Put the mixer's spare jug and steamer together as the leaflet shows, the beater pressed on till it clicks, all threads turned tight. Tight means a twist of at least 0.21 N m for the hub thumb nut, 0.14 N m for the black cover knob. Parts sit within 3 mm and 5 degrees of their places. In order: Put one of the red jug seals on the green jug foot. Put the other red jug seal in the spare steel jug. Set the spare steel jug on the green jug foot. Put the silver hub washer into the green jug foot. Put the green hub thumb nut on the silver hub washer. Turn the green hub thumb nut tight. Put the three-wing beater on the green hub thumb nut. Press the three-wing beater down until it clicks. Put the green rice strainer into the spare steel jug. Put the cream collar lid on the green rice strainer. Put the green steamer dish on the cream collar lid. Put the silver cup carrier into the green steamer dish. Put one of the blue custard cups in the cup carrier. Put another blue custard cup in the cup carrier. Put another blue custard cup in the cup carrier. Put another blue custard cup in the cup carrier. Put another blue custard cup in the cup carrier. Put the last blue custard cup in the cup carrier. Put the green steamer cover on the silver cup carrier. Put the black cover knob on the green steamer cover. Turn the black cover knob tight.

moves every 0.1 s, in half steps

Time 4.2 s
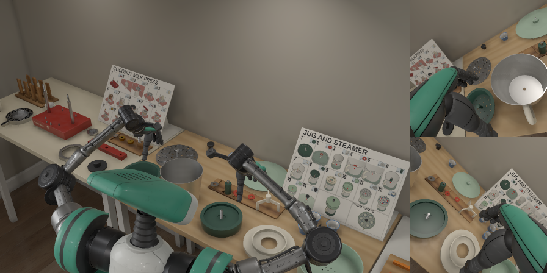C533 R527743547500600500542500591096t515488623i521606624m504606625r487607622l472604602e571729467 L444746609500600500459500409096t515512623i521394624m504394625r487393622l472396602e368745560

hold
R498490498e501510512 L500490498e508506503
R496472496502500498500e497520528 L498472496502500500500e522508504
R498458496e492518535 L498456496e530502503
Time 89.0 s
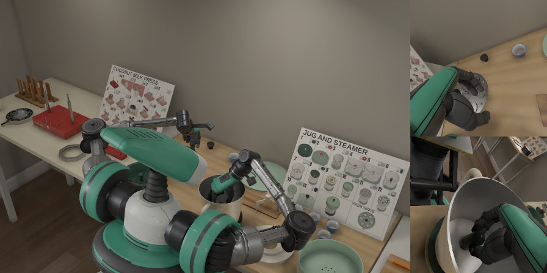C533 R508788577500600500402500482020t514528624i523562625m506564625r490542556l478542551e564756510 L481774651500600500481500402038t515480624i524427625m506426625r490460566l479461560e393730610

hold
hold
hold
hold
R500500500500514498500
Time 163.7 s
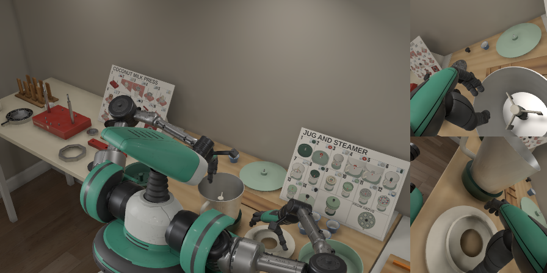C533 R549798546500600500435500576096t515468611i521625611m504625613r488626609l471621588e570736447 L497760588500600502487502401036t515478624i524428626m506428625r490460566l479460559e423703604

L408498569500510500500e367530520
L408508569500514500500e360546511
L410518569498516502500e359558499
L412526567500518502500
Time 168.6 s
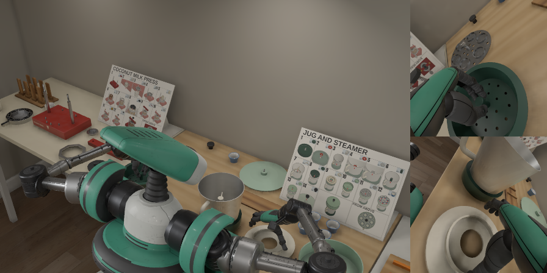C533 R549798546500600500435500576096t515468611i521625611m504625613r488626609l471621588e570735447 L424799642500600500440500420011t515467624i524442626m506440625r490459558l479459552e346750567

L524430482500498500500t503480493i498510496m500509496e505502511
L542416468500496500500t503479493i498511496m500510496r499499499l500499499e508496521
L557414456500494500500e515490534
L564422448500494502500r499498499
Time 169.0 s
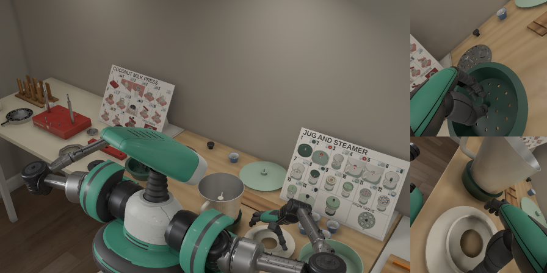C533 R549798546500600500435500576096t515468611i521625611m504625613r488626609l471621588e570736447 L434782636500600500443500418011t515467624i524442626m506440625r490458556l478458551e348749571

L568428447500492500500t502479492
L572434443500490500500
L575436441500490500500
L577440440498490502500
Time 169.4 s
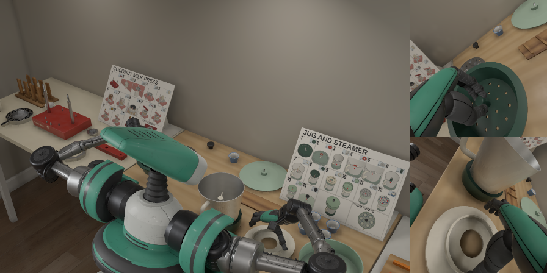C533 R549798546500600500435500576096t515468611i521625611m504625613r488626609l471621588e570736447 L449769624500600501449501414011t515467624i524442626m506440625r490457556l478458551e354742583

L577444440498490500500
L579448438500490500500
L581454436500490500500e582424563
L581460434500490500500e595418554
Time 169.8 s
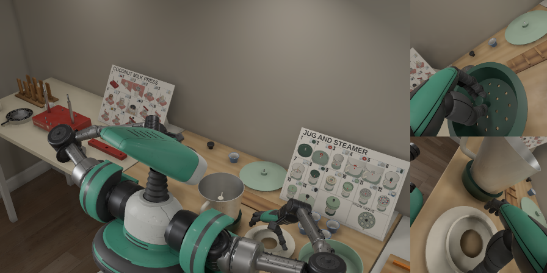C533 R549798546500600500435500576096t515468611i521625611m504625613r488626609l471621588e570736447 L465759612500600501455500411011t515467624i524442626m506440625r490457556l478458551e368728597

L583466434500490500500e600414543
L586474431498490500500e611420534
L586482429498490500500e618426523
L586492429500492500500e621436513
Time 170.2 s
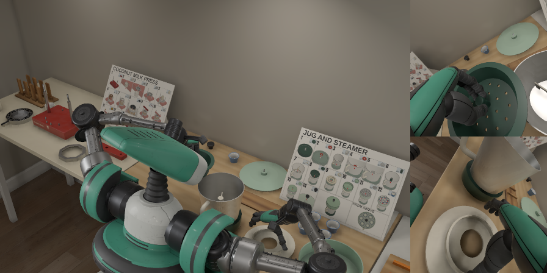C533 R549798546500600500435500576096t515468611i521625611m504625613r488626609l471621588e570736447 L483754598499600500462500408011t515467624i524442626m506440625r490457556l478458551e390711605

L584498430500492500500e622446503
L580502432500492498500e615456494
L562508446e590472489
L542510464500498500500
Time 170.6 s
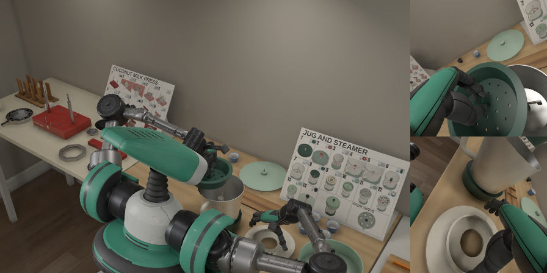C533 R549798546500600500435500576096t515468611i521625611m504625613r488626609l471621588e570735447 L498755586500600501466500406011t515467624i524442626m506440625r490457556l478458551e414702604

L520506484t503480493m499511495
L507502495
hold
hold
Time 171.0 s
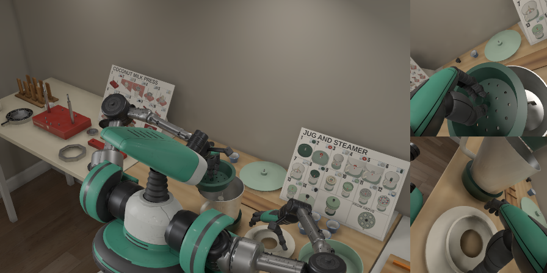C533 R549798546500600500435500576096t515468611i521625611m504625613r488626609l471621588e570736447 L500756584499600500466500406011t515467624i524442626m505440625r490457556l478458551e418701604

L517500490500500498500
L534502481502500498500
L541508476504500498500
L534514479
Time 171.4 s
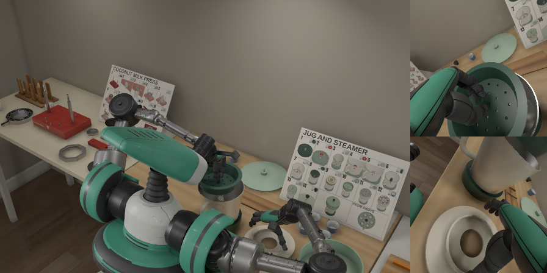C533 R549798546500600500435500576096t515468611i521625611m504625613r488626609l471621588e570736447 L506757581500600502466502406011t515467624i524442626m505440625r490457556l478458551e425700602

L519526488502500498500
L504534496
L498540500
L500540500e508508503
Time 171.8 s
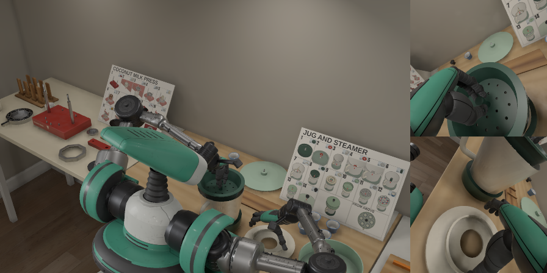C533 R549798546500600500435500576096t515468611i521625611m504625613r488626609l471621588e570736447 L508765580501600503466503406011t515467624i524442626m505440625r490457556l478458551e429702603

L500534500
L500524500t501485495i498509497m500508496
L498512500t500495499i499503499m500503499
Lt500501500i500499500m500499500
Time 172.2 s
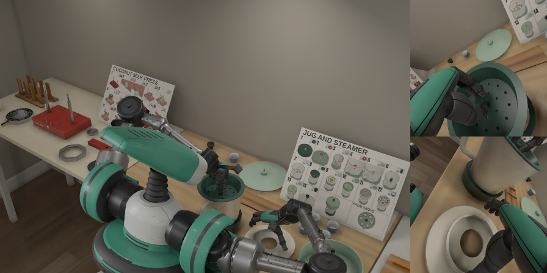C533 R549798546500600500435500576096t515468611i521625611m504625613r488626609l471621588e570736447 L508769580501600503466503406013t515468625i524442626m505440626r490457556l478458551e431704603

Lt500501500i500499500m500499500
L500500498t500501500i500498500m500498500
Lt500502500i500498500m500498500
Lt500505500i500493500m500494500r500501501l500501501
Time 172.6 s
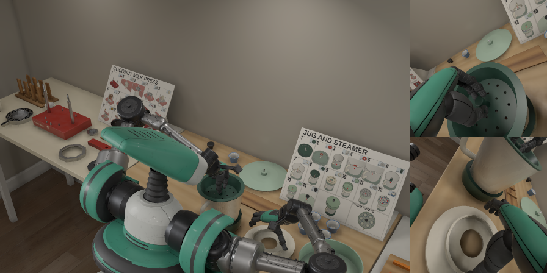C533 R549798546500600500435500576096t515468611i521625611m504625613r488626609l471621588e570736447 L508769580501600503466503406018t515470625i524439626m505437626r490457556l478458551e431704603

Lt500506500i500491500m500492500r500501502l500500503
Lm501495500r500502506l500501504
Li500497500r500501504l501502506
Ll501502503
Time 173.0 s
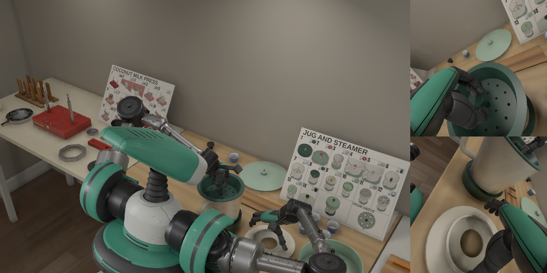C533 R549798546500600500435500576096t515468611i521625611m504625613r488626609l471621588e570736447 L508769580501600503466503406030t515475625i524431626m506430626r490459561l478460557e431704603

Lm500501500r501501503l500500502
Ll500500502
Lr500501503
Lr500500503l501501502
Lr500500502
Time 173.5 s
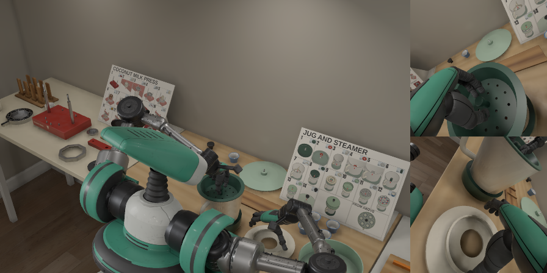C533 R549798546500600500435500576096t515468611i521625611m504625613r488626609l471621588e570736447 L508769580501600503466503406030t515475625i524431626m506431626r490460566l479461560e431704603

Lr500499501
R500502500
R504512502
R506524505
R506528505
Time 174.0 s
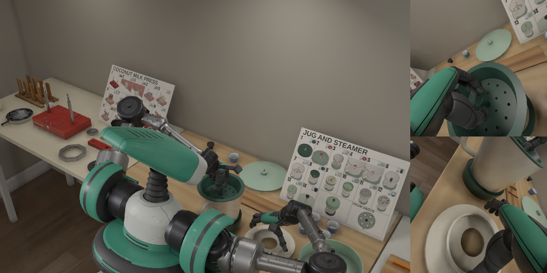C533 R549801546500600500435500576096t515468611i521625611m504625613r488626609l471621588e571736448 L508769580501600503466503406030t515475625i524431626m506431626r490460566l479461560e431704603

R502524502
R500514500
hold
hold
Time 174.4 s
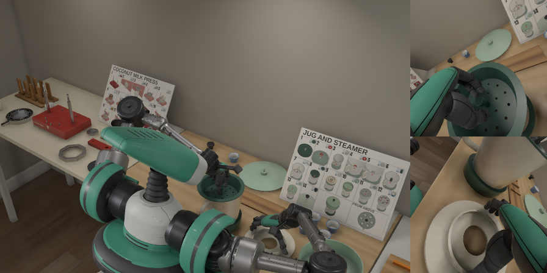C533 R550804547500600500435500576096t515468611i521625611m504625613r488626609l471621588e571736449 L508769580501600503466503406030t515475625i524431626m506431626r490460566l479461560e431704603

Rt500503502i500498502m500497502r500497503l501497503
Rt500506504i500496504m500495504r500494504l501495505
Ri500495504m500495504r500494504
Ri500494504m500495504r500494504l500496504
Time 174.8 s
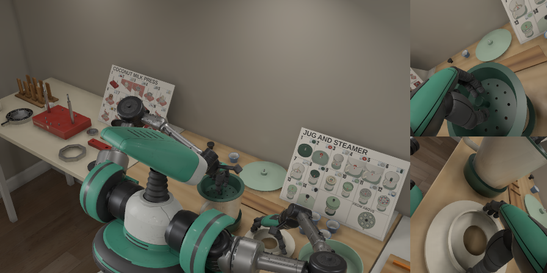C533 R550804547500600500435500576096t515474615i521620615m504620617r488620613l472616593e571736449 L508769580501600503466503406030t515475625i524431626m506431626r490460566l479461560e431704603

Ri500494504m500495503r500495503l500496504
Rt500501500i500495503m500494503r500495503l500495504
Rt500502501i500495503m500495503r500496503l500495504
Rt500504502i500495503m500495503r500497503l500496503
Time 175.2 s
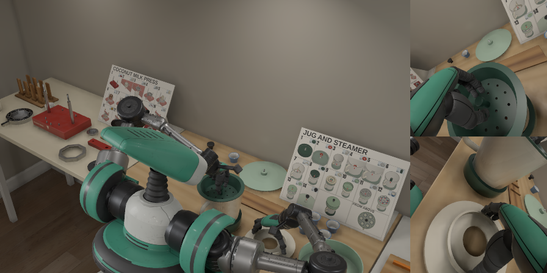C533 R550804547500600500435500576096t515476616i521614619m504614621r488614617l471610598e571736449 L508769580501600503466503406030t515475625i524431626m506431626r490460566l479461560e431704603

Rt500504503m500501500r500496503l500496503
Ri500501500m500499500r500495503l500497502
Rt500506502i500497501m500497500
Rt500513504i500492502m500495501
Rt500517505i500489504m500494502r500496501
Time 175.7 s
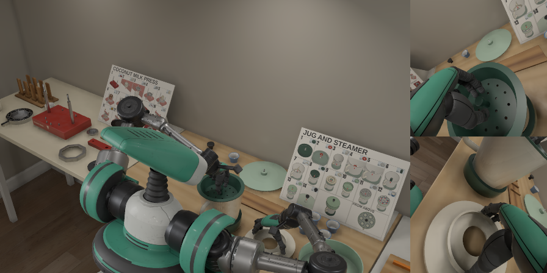C533 R550804547500600500435500576096t515480618i521613620m504614621r488610620l472606601e571736449 L508769580501600503466503406030t515475625i524431626m506431626r490460566l479461560e431704603

Rm500493502r500495501
Rt500514504i499489504
R498502500
Rr500496501
R498498500 L500496500
R500478500 L500478500
R500450500 L498458504t500502500i500499500m500498500
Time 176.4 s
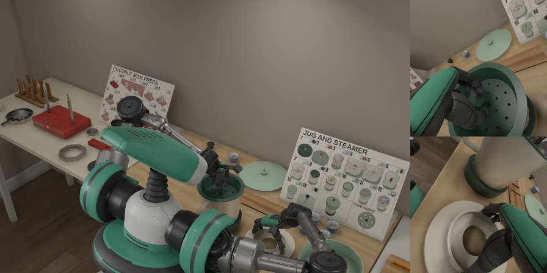C533 R549803547500600499435501576096t517481619i521613620m504614621r488609620l472606601e571736449 L508768580501600503466503406030t515475625i524431626m506431626r490460566l479461560e430703603

R500416502t497513503 L490452517t500504500i500497500m500496500
R498394504 L480458536
R495382508 L469468565e432502513
R493382511t496512503i500488504m501492502r501496501 L458478590
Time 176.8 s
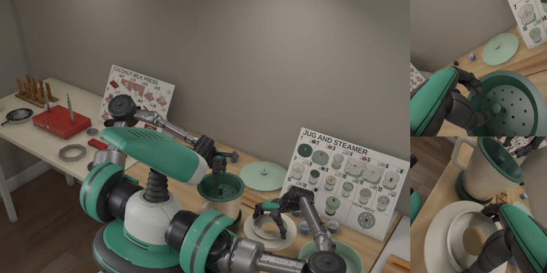C533 R549783547500600500435500576096t516481619i521613620m504614621r487609620l472606601e570734447 L505759587501600503466503406037t515479625i524428626m506428626r490460566l479461560e421702604

R490384519e502462520 L451486601500502500500
R485388527e507456531 L449494603500504500500
R476404540e509454547 L451500603500504500500
R464426553e508450557 L453506604500504500500
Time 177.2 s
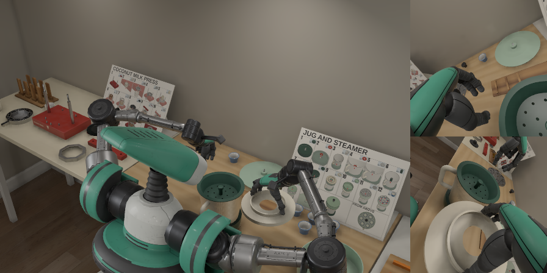C533 R546760552500600500435500576096t515480619i521613620m504614621r488610620l472606601e571725454 L494757608501600502464502407037t515479625i524428626m506427626r490460566l479461560e402709607

R450448571 L455512604500504500500
R437468584 L455518604500504500500
R428488589 L455526602500504500500
R426500589t497511503e490460595 L455532602500506500500e450534493
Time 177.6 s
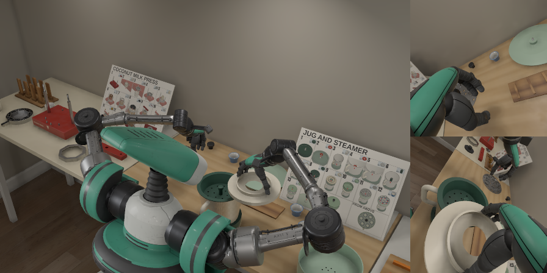C533 R533753568500600499435501576096t515480619i521613620m504614621r488610620l472606601e572715472 L485761630500600501461501408037t515479625i524428626m506427626r490460566l479461560e389718607

R427510587e484464595 L457536600500506500500e459530492
R429516581e480472590 L459536598500504498500e469528493
R443518564e483484571 L460542596500504498500
R463518544 L460546596500504500500
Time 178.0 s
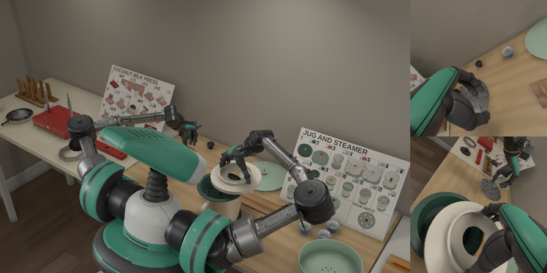C533 R519756584500600499435501576096t514480619i521613620m504613621r488609620l472606601e568709490 L475769650501600500458501409037t515479625i524428626m506427626r490460566l479461560e382724605

R484512520 L462548595500504500500
R495504506 L464546595500504498500
L464548593500504498500
Rt498510502r500495502 L462550593500504500500
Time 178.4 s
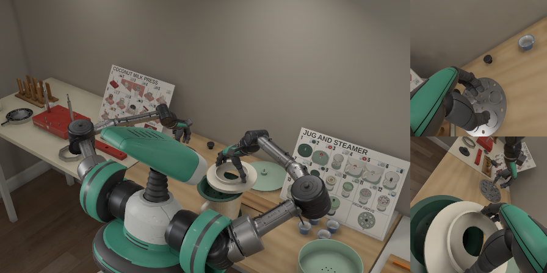C533 R517757587500600499435500576096t514480619i521613620m504613621r488609620l472606601e567709493 L467780670500600499455500411037t515479625i524428626m506427626r490460566l479461560e381728606

L464550591e521508510
L469548587502502498500
Rr500494502 L477540568
L483534544
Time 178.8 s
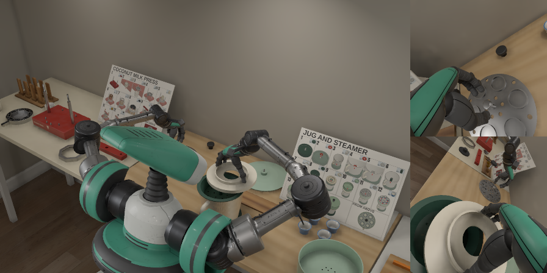C533 R517757587500600500435500576096t515480619i521613620m504614621r488609621l472606601e567709493 L459790687500600499453499412037t515479625i524428626m506427626r490460566l479461560e386731608

L494516521
hold
L502498498
hold
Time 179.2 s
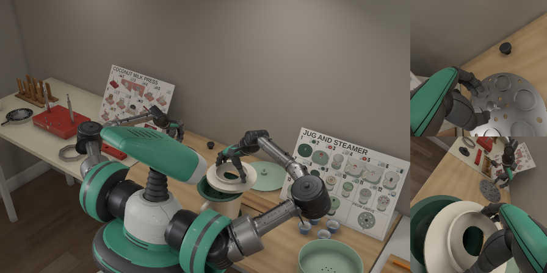C533 R517757587500600500435500576096t515480619i521613620m504613621r488609621l472606601e567709493 L458792690500600500453500412037t515479625i524428626m506427626r490460566l479461560e387732609

hold
hold
R487500491
R474500481
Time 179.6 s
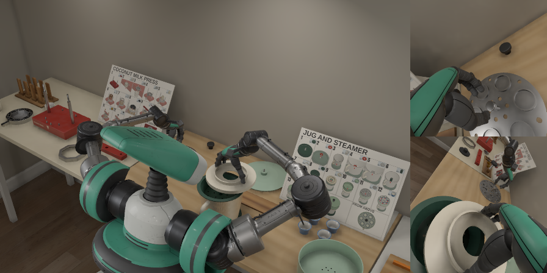C533 R515758586500600500435500576096t515480619i521613620m504613621r488609621l472606601e567709493 L459792690500600500453500412037t515479625i524428626m506427626r490460566l479461560e387732609

R463500472
R457500467
R463506472
R472512479e497490492
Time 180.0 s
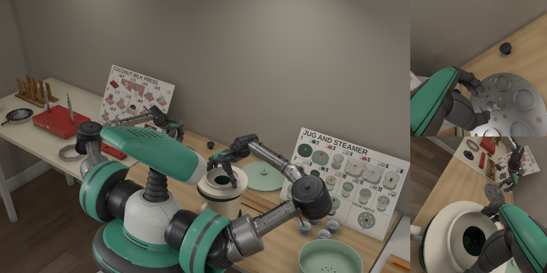C533 R507759580500600500435500576096t515480619i521613620m504613621r488609621l472606601e567707491 L458792690501600500453500412037t515479625i524428626m506427626r490460566l479461560e387732609

R487518489
R494520495
R500518500
R500516500t500508502i499491503m500494501r501496501
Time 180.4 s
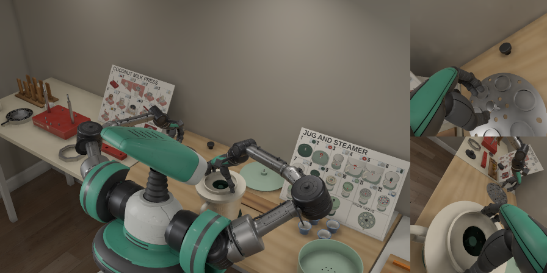C533 R506763580500600500435500576096t515480619i521613620m504613621r488609621l472606601e567707491 L459792690501600500453500412037t515479625i524428626m506427626r490460566l479461560e387732609

R500510498t500502501i500497501m500498501r500499500
Rt499500500i500501500m500501500r500501500
Rt499499499i500501499m500501499r500501499l500502499
Rt499498499i500501499m500502499r500502499l500503498
R500500500t497498498i500502498m500502498r500502498l500503498
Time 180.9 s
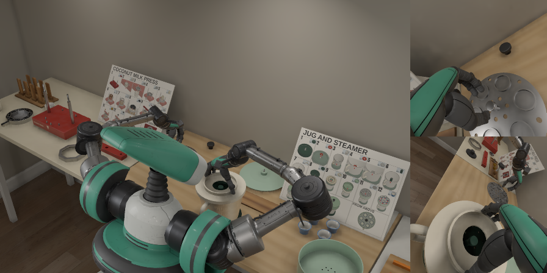C533 R506764579500600500435500576096t515478618i521615619m504616621r488611620l471609599e567708491 L459792690500600500453500412037t515479625i524428626m506427626r490460566l479461560e387732609

Rt502495496i500506496m500505496r500507496l500505496
Rt501495496i500506496m500505496r500511493l500509492
Rt500497497m500504497
Rt499499499i500501499r500504496l500504496
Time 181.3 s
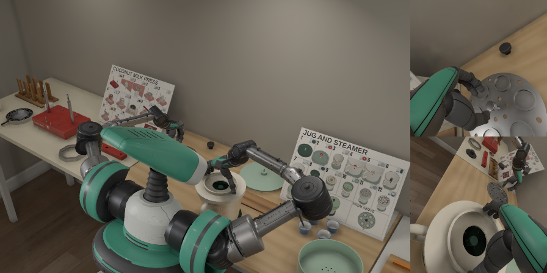C533 R506764579500600500435500576096t515474614i521621615m504621616r487621613l472615595e567708491 L459792690500600500453500412037t515479625i524428626m506427626r490460566l479461560e387732609

Rl499504497
hold
hold
R500484500l500501499
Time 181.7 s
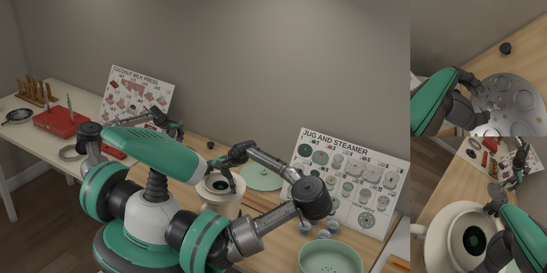C533 R506764579500600500435500576096t515474615i521621615m504622616r487622612l471618592e567708491 L459792690500600500453500412037t515479625i524428626m506427626r490460566l479461560e387732609

R500470500
R500466500
R500472500
R500482500
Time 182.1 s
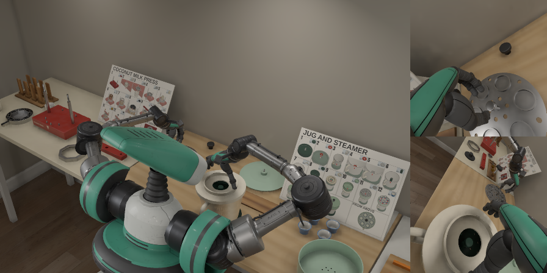C533 R506758579500600500435500576096t514473614i521621615m504622616r487622612l471618591e567707490 L459792690501600500453500412037t515479625i524428626m506427626r490460566l479461560e387732609

hold
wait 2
Rt501500500i500499501
Rt501503503i501496504m500498502r500491504l500498502
Rt503507506i502491507m501493505r500456504l500482511
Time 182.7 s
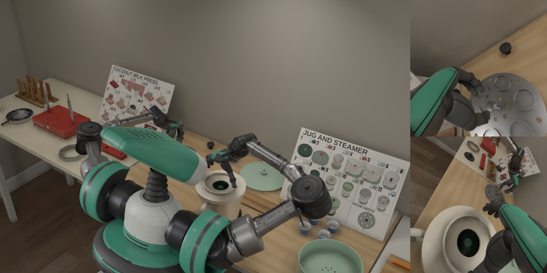C533 R506757579500600500435500576096t515474615i521620616m504621616r487620613l471618592e567707490 L459792690500600500453500412037t515479625i524428626m506427626r490460566l479461560e387732609

Rt501512507i502487508m502488507r501426480l505443510
Rt502511506i501489506m502488507r502436455l507427482
Rt500508504r500469457l506448456
Rt499504502r501493479
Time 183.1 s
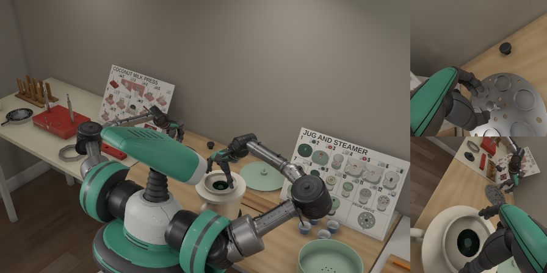C533 R506757579500600500435500576096t517486622i523607624m506608625r489541576l478540578e567707490 L459792690500600500453500412037t515479625i524428626m506427626r490460566l479461560e387732609

Rr501499492l500498484
Rm500499500r501499496l501500496
R509498493t499505501i500491501m500494500r501500496l501500498e501498490
R526494481t500510501i500486501m500488500r500500498e507502471
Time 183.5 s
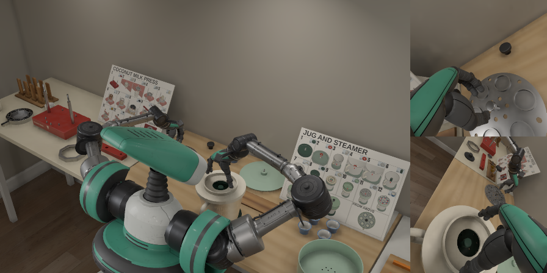C533 R507757579500600500435500576096t515489623i523603625m506605625r490540567l479539561e567706490 L458792690501600500453500412037t515479625i524428626m506427626r490460566l479461560e387732609

R550490465t500515501i500486500m500487500l500500499e516514447
R571488451t500513500i501488500m500488500e521528430
R586486445500502500500t500512500i501487500m500488500e521536420
R591488441498506500500t500513500i500487500m500488500e512532421
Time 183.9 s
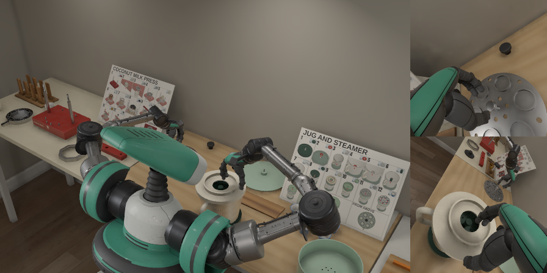C533 R520755570500600500435500576065t515507624i524584625m506588625r490540566l479539560e570711476 L459792690501600500453500412037t515479625i524428626m506427626r490460566l479461560e387732609

R590496443494510497500t500513500i500488500m500488500
R590506445492514495500t500511500i500490500m500488500
R592516447491518493500t500509500i500495500m500489500
R592526447491520493500t500502500i500497500m500495500
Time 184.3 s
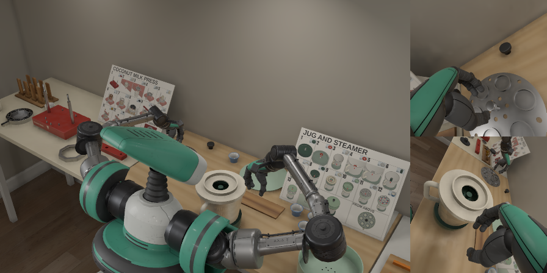C533 R540755559502600497443504582036t515521624i524571625m506572625r490540566l479539560e572719461 L458792690501600500453500412037t515479625i524428626m506427626r490460566l479461560e387732609

R590536451489522493500t500503500m500497500e495530449
R589542453489522493500i500498500e492524457
R587546457489522493500t500509498i499495499m500496499r500500498l500500498
R587552459488522495500t500502500i500499500m500499500r500500499l501500500
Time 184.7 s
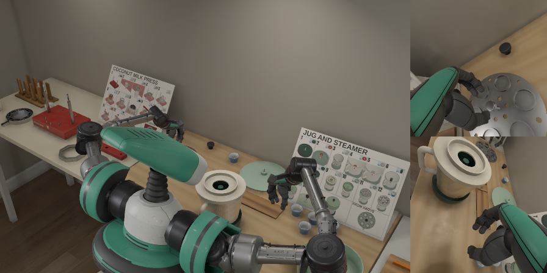C533 R558764549505599489457512589028t515525624i524568625m506569625r490540566l479539559e571725451 L459792690501600500453500412037t515479625i524428626m506427626r490460566l479461560e387732609

R585556459488522495500t500499500i500502500l500500501
R585556459488520495500r500500501l500500501
R581558460490518495500m500501500
R578558462492514495500
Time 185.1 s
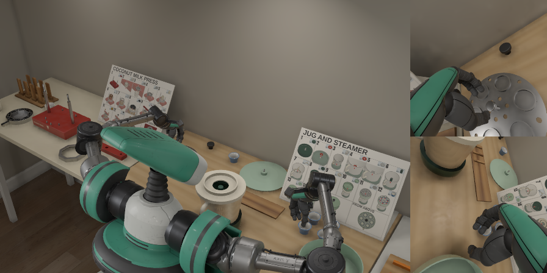C533 R576776541505598481470520593030t515525624i524570625m506569625r490540566l478539560e570731446 L459792690501600500453500412037t515479625i524428626m506427626r490460566l479461560e387732609

R566552467494510497500
R547540477
R528526487
R511510495500500498500
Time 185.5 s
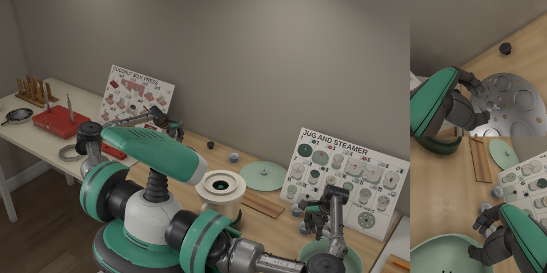C533 R587784536505597478475522594030t515524624i524570625m506569625r490540566l478539560e569734444 L459792690500600500453500412037t515479625i524428626m506427626r490460566l479461560e387732609

R502502498
hold
hold
R502518502
